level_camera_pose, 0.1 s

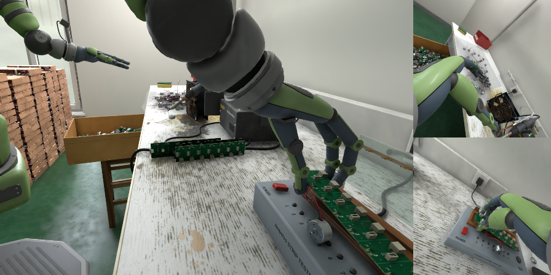R 130 169 293, 20 98 6, 95 -21 21, 32, tips 17 46 146, 24 93 146, 6 93 145. L -318 50 945, 96 29 -2, 2 -12 -99, 118, tips 15 27 141, 23 -110 144, 6 -110 144. Camera 246, 1 33 94, 100 -2 0
R532542323520598506595479521032t500500500i500500500m500500500 L421513486596529498502488401118t500500500i500500500m500500500

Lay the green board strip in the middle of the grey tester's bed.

R532543323521598504595479522017t501513497i500493500m500489499
